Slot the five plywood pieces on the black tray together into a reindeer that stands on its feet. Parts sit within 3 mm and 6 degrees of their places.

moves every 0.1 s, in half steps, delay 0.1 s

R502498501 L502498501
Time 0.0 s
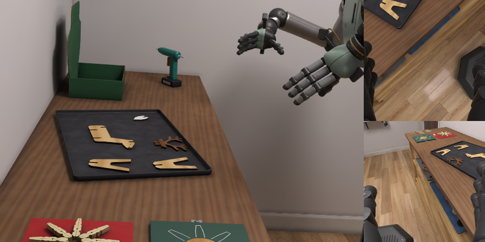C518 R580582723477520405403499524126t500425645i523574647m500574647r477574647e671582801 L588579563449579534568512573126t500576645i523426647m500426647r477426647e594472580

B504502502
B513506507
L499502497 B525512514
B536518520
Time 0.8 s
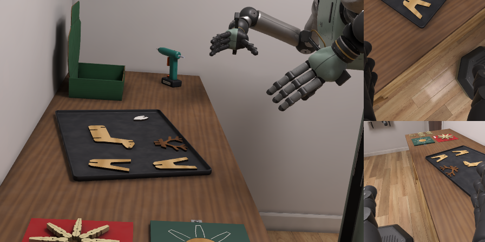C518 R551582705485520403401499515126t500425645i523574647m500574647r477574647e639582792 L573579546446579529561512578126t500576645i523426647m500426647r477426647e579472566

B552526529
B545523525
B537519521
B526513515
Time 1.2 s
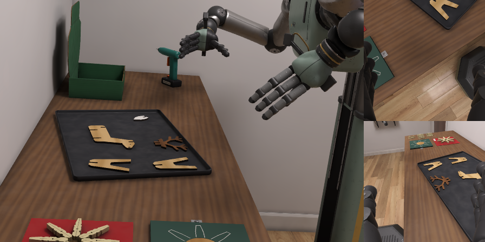C518 R526582686494520402400499506126t500425645i523574647m500574647r477574647e605582780 L561580529444579525554512583126t500576645i523426647m500426647r477426647e565472549

B514507508
hold
L508494507
hold
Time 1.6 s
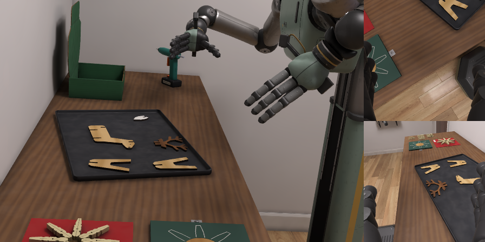C518 R520582681496520402400499504126t500425645i523574647m500574647r477574647e595582775 L559579525443579524552512584126t500576645i523426647m500426647r477426647e561472543

hold
hold
hold
hold
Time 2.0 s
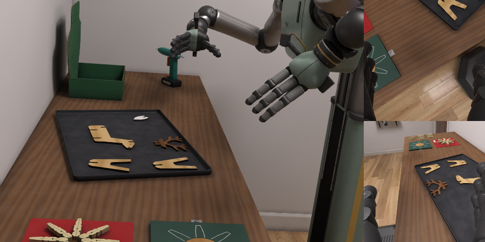C518 R520582681495520402400499504126t500425645i523574647m500574647r477574647e595582775 L559579526443579524552512584126t500576645i523426647m500426647r477426647e561472544

hold
hold
hold
Li500498499r500498499
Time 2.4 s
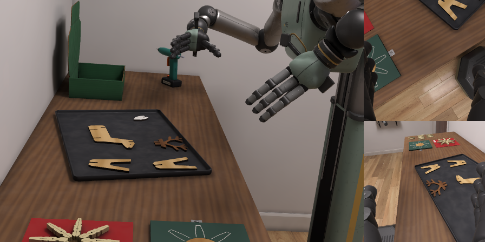C518 R520582681495520402400499504126t500425645i523574647m500574647r477574647e595582775 L559579526443579524552512584126t500576645i523426647m500426647r477426647e561472543

Li500491496r500491496
Li500483491r500483491
Li500481489r500481489
Li500480487r500480487
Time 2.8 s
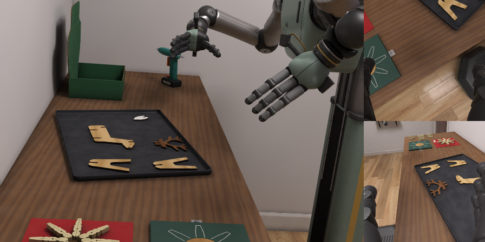C518 R520582681495520402400499504126t500425645i523574647m500574647r477574647e594582775 L559579525443579524552512584126t500576645i523415641m500426647r477415641e561472544

Li500486490r500486490
hold
hold
Li500498498r500498498
Ri500502499r500502499
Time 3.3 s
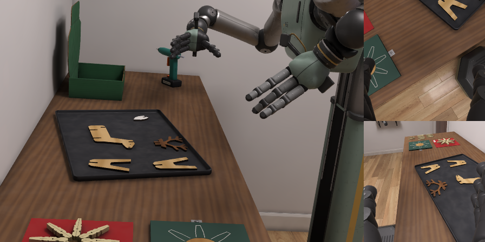C518 R520582681495520402400499504126t500425645i523574647m500574647r477574647e595582775 L559579525443579524552512584126t500576645i523399631m500426647r477399631e561472544

Ri500510496r500510496
Ri500517491r500517491
Ri500516492r500516492
Ri500516490r500516490
Ri500513491r500513491
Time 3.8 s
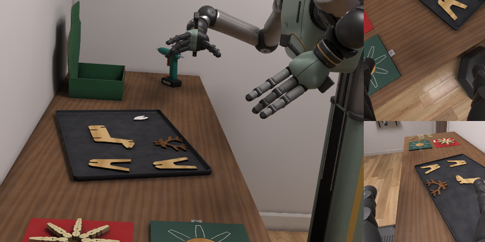C518 R520582681495520402400499504126t500425645i523591639m500574647r477591639e595582775 L559579525443579524552512584126t500576645i523399631m500426647r477399631e561472544

hold
Ri500505496r500505496
Ri500504496r500504496
Ri500503497r500503497 L493498496497502501500e504494505
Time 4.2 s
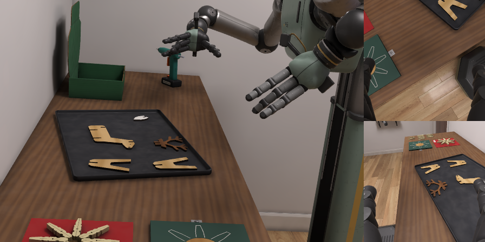C518 R520582681495520402400499504126t500424645i523600631m500574647r477600631e595582775 L559579525443579524552512584126t500576645i523399631m500426647r477399631e561472544

L476496489494506503500e514482512
L455494482487512507500e522470519
L439494473476522510500e527466522
L428492469463532514500e527468522
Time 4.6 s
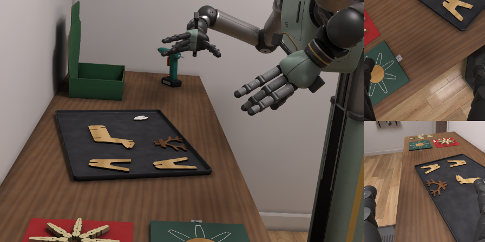C518 R520582681495520402400499504126t500424645i523603629m500574647r477603629e595582775 L551579522442579522558520579126t500576645i523399631m500426647r477399631e563469546

L424492467451542518500e506482522
L426492468443550521500e482500520
L431494471439552519500e469508522
L435494473437552515500
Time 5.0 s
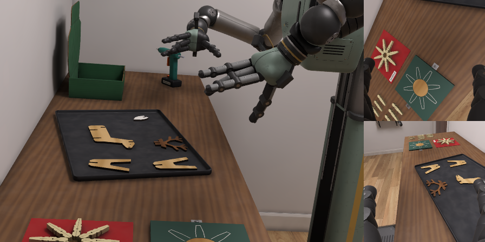C518 R520582681495520402400499504126t500424645i523603629m500574647r477603629e595582775 L535578515438577513574552543126t500576645i523399631m500426647r477399631e565465550

L441494474437550515500
L445494476436550512500
L446494477435548510500
L446494477432548508500
